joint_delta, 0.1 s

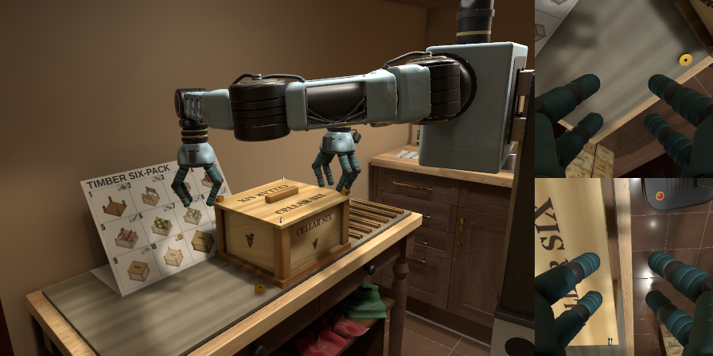R joints 69 13 -78 113 -108 100 106, 333 46 242, 2 8 -100, -98 18 0, 36, tips 19 -26 131, 19 27 131, -19 27 131, -19 -27 131. L joints 84 48 -86 76 -96 93 -114, 549 315 242, -5 6 -100, -79 -61 0, 37, tips 19 27 131, 19 -26 131, -19 -26 131, -19 26 131. Torso joints 860. Base. Camera -99 920 533, 57 -77 -27, -81 -59 -3

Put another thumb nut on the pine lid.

R499507502501501498494500t500500500i500500500m500500500r500500500 L500491499491500501500500t500500500i500500500m500500500 B490513546
